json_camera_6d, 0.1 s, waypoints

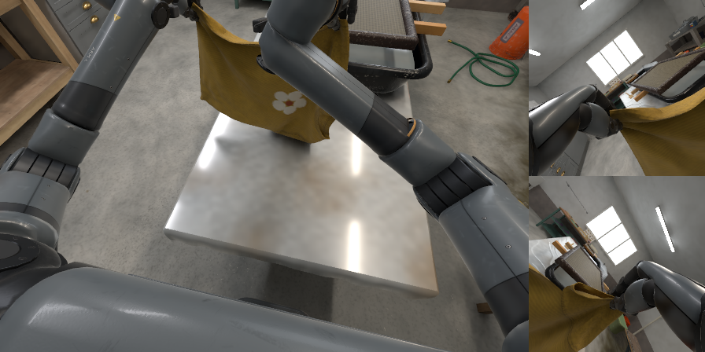R 146 -317 493, 46 8 89, 21 -98 -2, 0, tips 16 42 124, 24 53 125, 6 51 126, -13 48 121. L -173 -403 603, 19 8 98, -31 95 -2, 0, tips 16 -47 122, 24 -56 126, 6 -45 124, -13 -47 121. Base. Head 12 57. Camera 1402, 0 -54 -84
{"right": {"position": [0.146, -0.317, 0.493], "rotation": [-0.864, -0.195, 0.464, 0.211, -0.977, -0.017], "gripper": 0.000, "thumb": [0.016, 0.042, 0.124], "index": [0.024, 0.053, 0.125], "middle": [0.006, 0.051, 0.126], "ring": [-0.013, 0.048, 0.121]}, "left": {"position": [-0.173, -0.403, 0.603], "rotation": [0.931, 0.299, -0.210, -0.310, 0.950, -0.021], "gripper": 0.000, "thumb": [0.016, -0.047, 0.122], "index": [0.024, -0.056, 0.126], "middle": [0.006, -0.045, 0.124], "ring": [-0.013, -0.047, 0.121]}, "base": [0.000, 0.000, 0.000], "head": [0.211, 0.995]}

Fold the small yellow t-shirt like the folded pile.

{"right": {"position": [0.136, -0.282, 0.501], "rotation": [-0.861, -0.205, 0.465, 0.229, -0.974, -0.007], "gripper": 0.000, "thumb": [0.023, 0.081, 0.102], "index": [0.022, 0.030, 0.114], "middle": [0.006, 0.036, 0.118], "ring": [-0.012, 0.049, 0.121]}, "left": {"position": [-0.183, -0.366, 0.611], "rotation": [0.930, 0.308, -0.200, -0.317, 0.948, -0.016], "gripper": 0.000, "thumb": [0.023, -0.080, 0.102], "index": [0.022, -0.028, 0.114], "middle": [0.006, -0.036, 0.118], "ring": [-0.012, -0.047, 0.121]}, "base": [0.000, 0.000, 0.000], "head": [0.205, 0.988]}
